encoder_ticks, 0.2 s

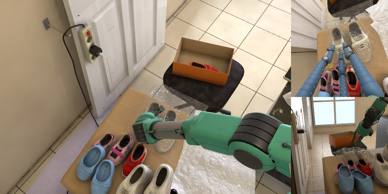R joints 0 12 96 34 119 -37 105, 760 -153 162, 27 -52 -81, -83 -56 9, 33. Torso joints 32. Camera 378 392 1479, 31 -41 -86, -81 -58 -1
2046,2181,3141,2439,3402,1629,3239,33,32

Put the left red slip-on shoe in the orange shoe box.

1994,2227,3118,2405,3446,1555,3335,33,32
